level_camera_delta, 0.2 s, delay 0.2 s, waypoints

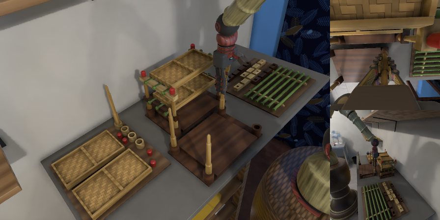R 184 646 838, 0 100 0, 75 0 67, 13. Base. Camera 811, -7 67 74, 100 10 0

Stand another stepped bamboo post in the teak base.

R501512498500500500487 B500500500
